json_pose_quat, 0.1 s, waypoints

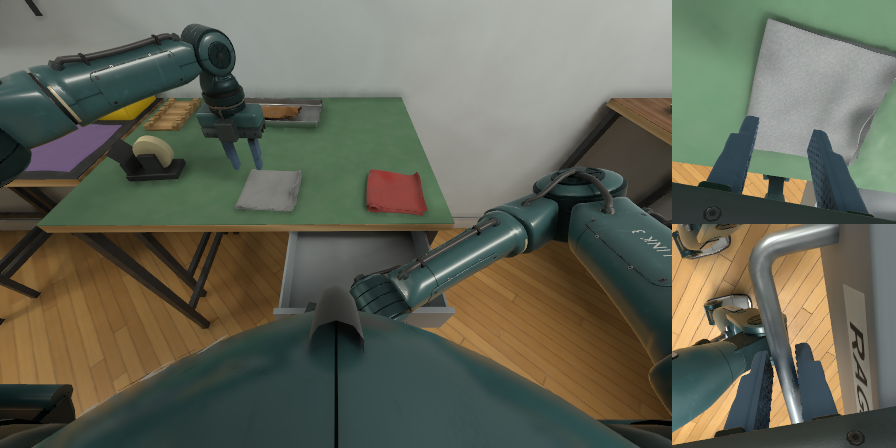R 222 -49 733, 2 0 -100, 100 1 2, 19. L 554 197 907, 0 -1 -100, -4 -100 1, 40. Base. Head 0 50. Camera 107 0 1229, 64 0 -77, 0 -100 0
{"right": {"position": [0.222, -0.049, 0.733], "rotation": [0.005, 0.703, 0.711, 0.007], "gripper": 0.019}, "left": {"position": [0.554, 0.197, 0.907], "rotation": [0.004, 1.000, -0.019, 0.000], "gripper": 0.040}, "base": [0.000, 0.000, 0.000], "head": [0.001, 0.872]}

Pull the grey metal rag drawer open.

{"right": {"position": [0.217, -0.049, 0.733], "rotation": [0.002, 0.706, 0.708, 0.003]}, "left": {"rotation": [0.004, 1.000, -0.021, 0.000]}, "head": [0.003, 0.872]}
